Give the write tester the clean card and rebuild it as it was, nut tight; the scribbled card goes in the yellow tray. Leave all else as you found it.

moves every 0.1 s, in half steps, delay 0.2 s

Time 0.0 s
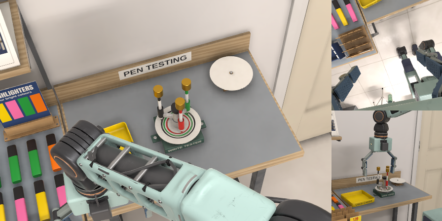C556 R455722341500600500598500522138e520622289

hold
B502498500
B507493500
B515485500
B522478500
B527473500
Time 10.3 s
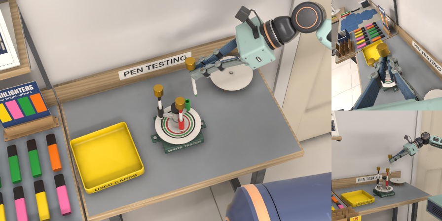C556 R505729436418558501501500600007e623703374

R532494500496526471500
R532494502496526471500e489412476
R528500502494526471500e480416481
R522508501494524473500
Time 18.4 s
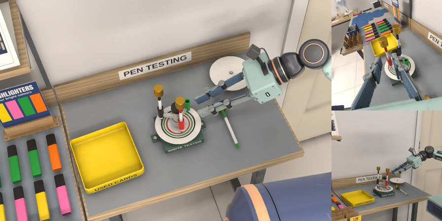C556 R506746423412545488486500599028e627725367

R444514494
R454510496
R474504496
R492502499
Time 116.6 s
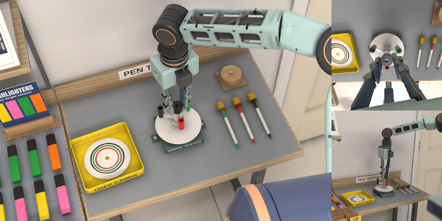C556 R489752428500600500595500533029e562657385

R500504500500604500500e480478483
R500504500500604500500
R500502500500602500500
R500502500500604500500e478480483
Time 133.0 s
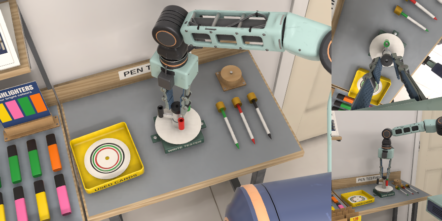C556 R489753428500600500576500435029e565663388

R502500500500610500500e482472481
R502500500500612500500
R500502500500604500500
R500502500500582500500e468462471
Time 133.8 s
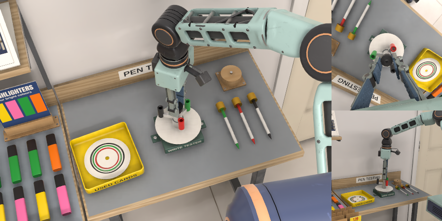C556 R489753428500600500452499412029e551648377

R500500500500516500500
hold
hold
R500500500500500500513
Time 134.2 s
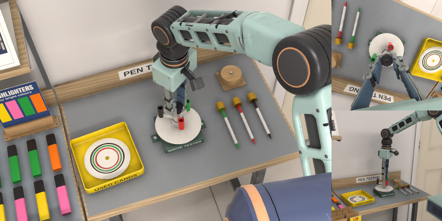C556 R489753428500600500438500421029e542643370

hold
hold
hold
R500500500500488500500
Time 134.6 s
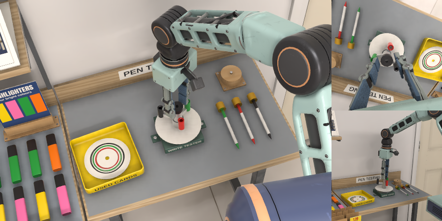C556 R489753428500600500438500421042e542643370

R500500500502448500500e496498497
R500500500502410500500
R500500500500392500500
R502502500500390498500
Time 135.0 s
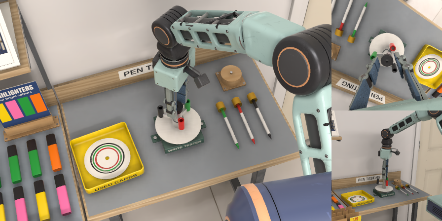C556 R489753428500600500470500404042e543643370

R500500500500390500500e526512520
R498500498500390500500
R502500502500390500500
R500500500500390500500e530518520
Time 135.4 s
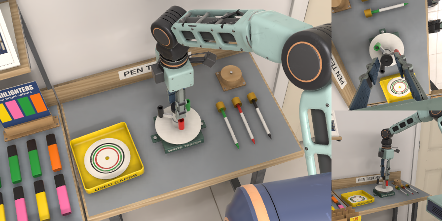C556 R489753428500600500551500414042e548645374

R500500500500390500500
R500500500500390500500
R498500500500390500500e525522522
R500502500500390500500
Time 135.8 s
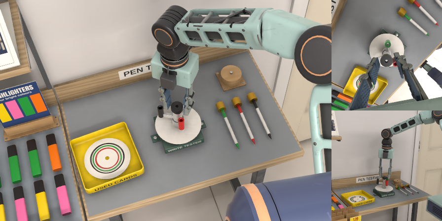C556 R489753428500600500598500481042e553649378

R502502500500390500500
R500500500500390500500e525526522
R500500500500390500500
R502502500500390500500
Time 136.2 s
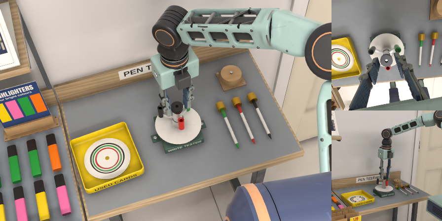C556 R489753428500600500586500551042e558653382

R500500500500390500500e522528519
R500500500500390500500
R500500500502390500500e518532519
R500500500502390500500
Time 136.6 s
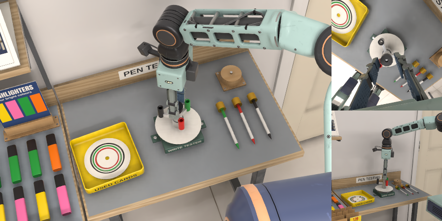C556 R489753428500600499509501600042e564660387

R500500500500390500500
R500500500500392498500e512530518
R500500500500390498500
R500502500500388500500
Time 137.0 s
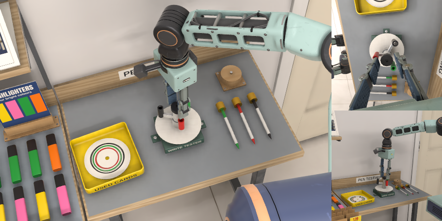C556 R489753428500600500441500581042e566665389

R500502500500390500500e513530512
R500500500500390500500
R500500500500390500500e509530511
R500500500500390500500
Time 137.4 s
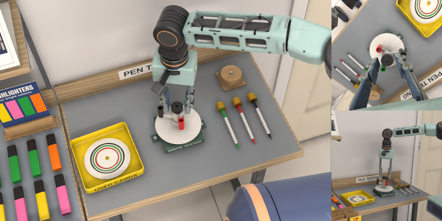C556 R489753428500600500400500499042e569673393

R500500500500390500500e508534513
R500500500500400500500e508538513
R500502500500442500500
R500500500500482500500
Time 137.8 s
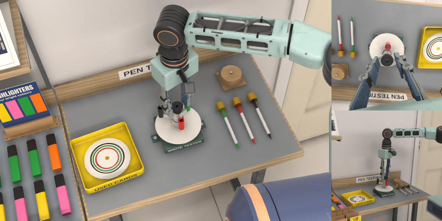C556 R489753428500600500432500427042e571680396

hold
R500500500500500500476
hold
hold
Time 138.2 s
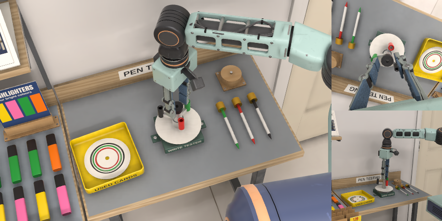C556 R489753428500600500438500421042e571681396

hold
hold
hold
R500500502500512500500
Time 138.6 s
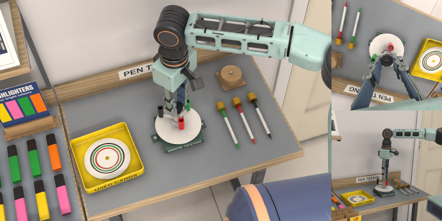C556 R489753428500600500438500421029e571681396

R500500502500552500500
R500500502500590500500e499482494
R500500502500608500500
R500500502500612500500e495476491
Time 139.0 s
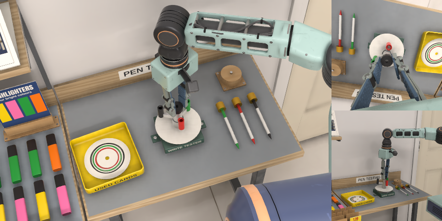C556 R489753428500600500414500448029e571679396

R502500502500612500500
R502500502500612500500e495474489
R502500502500612500500
R502500502500612500500e492472487
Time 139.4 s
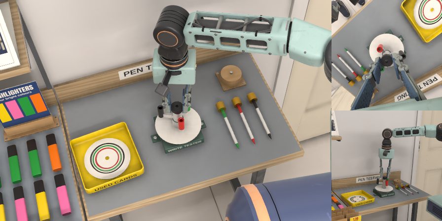C556 R489753428500600500404500528029e569673393

R502500502500612500500
R502500502500612500500e490472486
R502500502500612500500
R502500500500612500500e488470484
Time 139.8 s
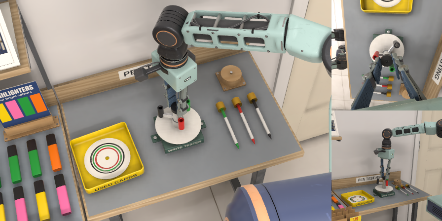C556 R489753428500600500457500590029e567667391

R502500500500612500500
R502500500500612500500e484470484
R502500500500612500500
R502500500500612500500
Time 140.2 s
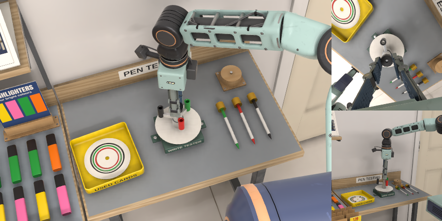C556 R489753428500600500538500592029e564661387

R502500500500610500500e480474481
R502500498500610500500
R502500498500610500500
R502500498500610500500e478478483
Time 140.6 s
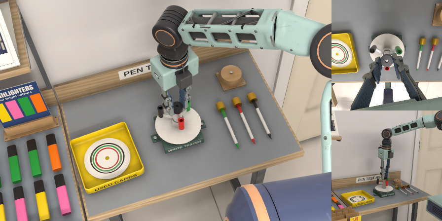C556 R489753428500600500594500533029e559654383

R500500498498610500500
R500500498498610500500
R500500498500610500500e474480480
R500500498500610500500
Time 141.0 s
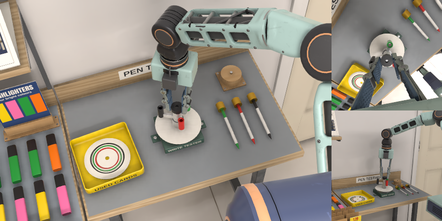C556 R489753428500600500588500452029e554649379

R500500500500610500500
R500500500500610500500e476486483
R498500500500612500500
R498500500500600500500
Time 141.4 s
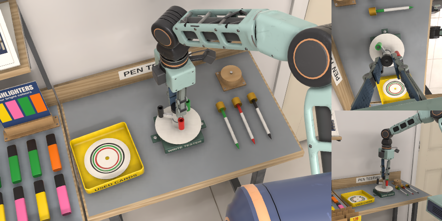C556 R489753428500600500533500406029e549646375

R498500500500560500500
hold
hold
R500500502500500500513
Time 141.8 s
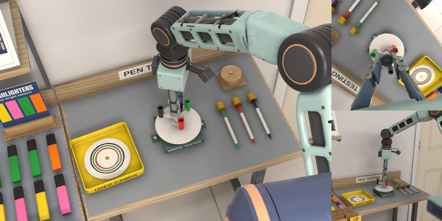C556 R489753428500600500476500403029e544644372

hold
R500500500
hold
hold
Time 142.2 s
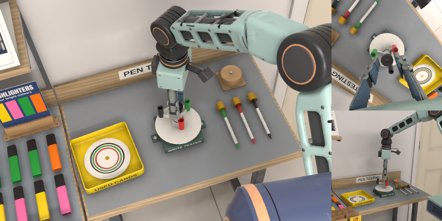C556 R489753428500600500475500403042e544644372

R500500500500472500500
R500502500500430500500e522508513
R502502500500404500500
R502500500500398500500
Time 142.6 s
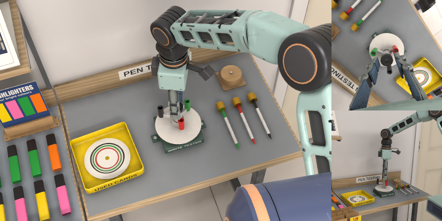C556 R489753428500600500491500400042e545644372

R498500500500398500500e528514518
R500500500500398500500
R502500500500396500500
R500500500500396500500e526520520
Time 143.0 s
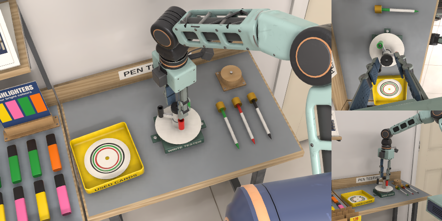C556 R489753428500600500570500429042e552648377

R500500500500396500500
R500502500500398500500
R498500498500396500500e524526519
R500500500500396500500
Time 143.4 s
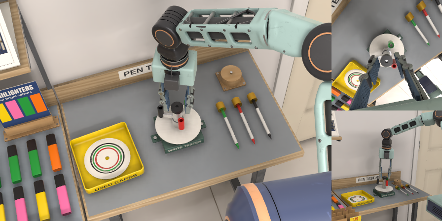C556 R489753428500600500600500500042e557652381

R502500502500398500500
R500500500500398500500e520526519
R500502500500396498500
R500502500500398500500e518528519
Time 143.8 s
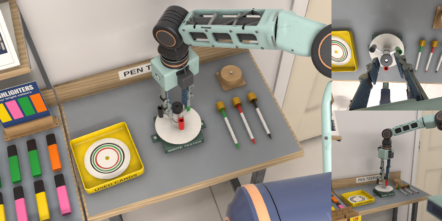C556 R489753428500600500570500571042e562658385

R498500500500398500500
R502500500500396500500e516528516
R500500500500396500500
R500500500500396500500e514530516
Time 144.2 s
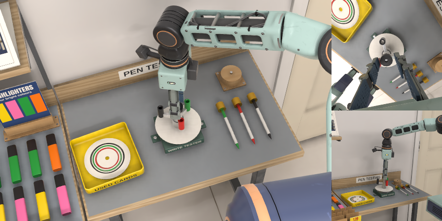C556 R489753428500600500510500600042e565662388

R500500500500396500500
R500502500500398500500e510528514
R500500500502398500500
R500500500502398500500e509528511
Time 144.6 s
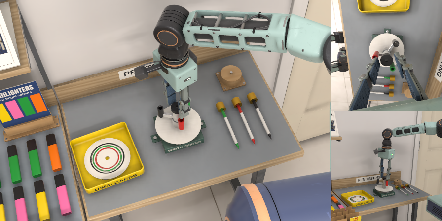C556 R489753428500600499436500577042e568668391

R500500500500396498500
R500502500500396498500
R498500500500396500500e507526511
R500500500500398500500
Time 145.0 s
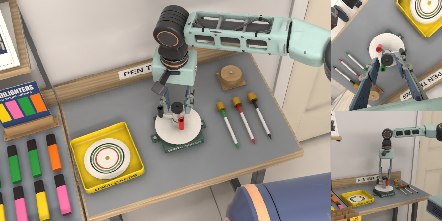C556 R489754428500600500400500499042e570675394

R500500500500424500500
R500500498500466500500
hold
R500500500500500500476
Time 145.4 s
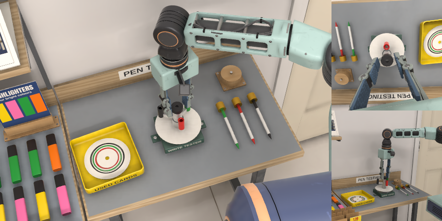C556 R489753428500600500415500448042e571679396

hold
hold
hold
hold
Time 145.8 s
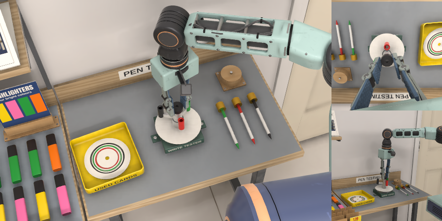C556 R489753428500600500415500447029e570679396

hold
hold
R502500502500528500500e502498498
R502500502500568500500
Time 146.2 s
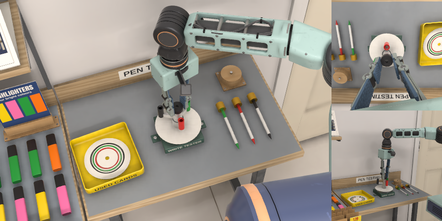C556 R489753428500600500415500448029e571679396

R502500502500594500500e497482494
R502500502500602500500
R502500502500602500500e495478491
R502500502500602500500
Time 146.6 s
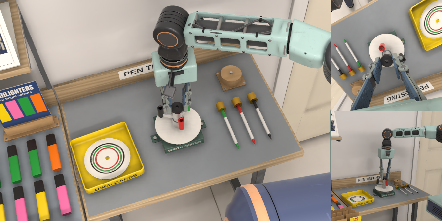C556 R489753428500600500400500507029e570675394

R502500502500604500500
R502500502500602500500e493476489
R502500502500602500500
R502500500500604500500
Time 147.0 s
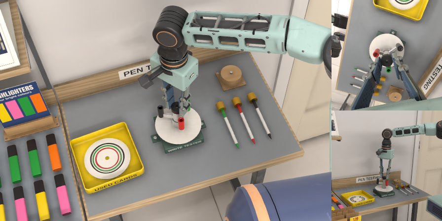C556 R489753428500600500433500574029e568670392

R502500500500602500500e490474486
R502500500500602500500
R502500500500604500500e488474486
R502500500500604500500
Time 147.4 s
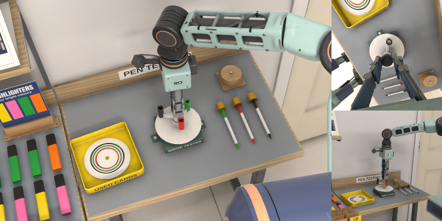C556 R489753428500600500504500600029e565664389

R502500500500602500500
R502500500500600500500e482474483
R502500500500602500500
R502500500500602500500e480476483
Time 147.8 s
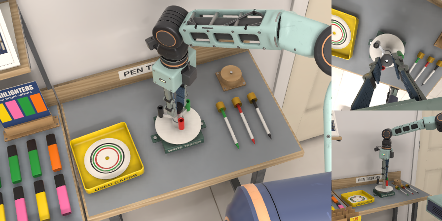C556 R489754428499600500572500569029e562658385

R502500500500602500500
R502500498500602500500
R500500498500600500500e478480483
R500500500498602500500
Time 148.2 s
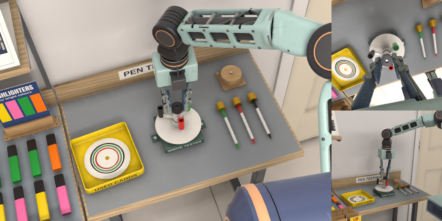C556 R489754428500600500600500508029e558654382

R500500500498602500500
R500500500500600500500e478482483
R500500500500576500500
R500500500500540500500
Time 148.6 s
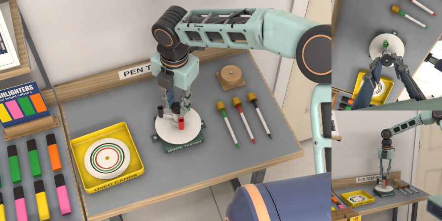C556 R489754428500600500573500431030e552649378

hold
hold
R500500500500502500511
hold
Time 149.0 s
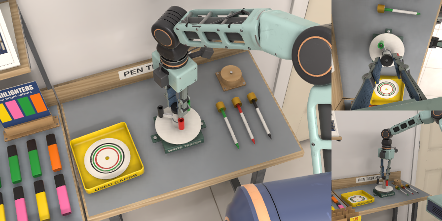C556 R489754428500600500561500421030e551648377

hold
hold
R502496500
R508478501500498502500
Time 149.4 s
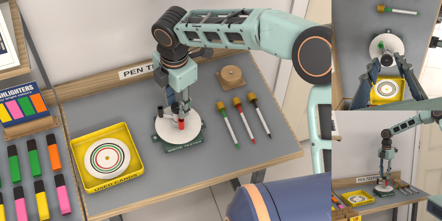C556 R489754428500600500560500420042e551648377

R518466504498492502500
R537476511495478505500
R554496518493468507497
R564510519491464509500e560520518
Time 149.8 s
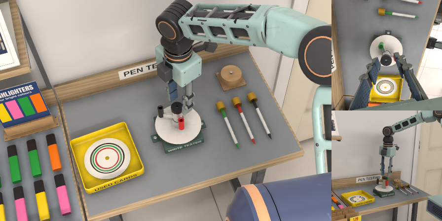C556 R493749429498600498566500425042e555646376

R560518518491464509500e557530524
R558524518489464507500e549534525
R558528518489464507497e541538526
R556530516489462505500e537542527
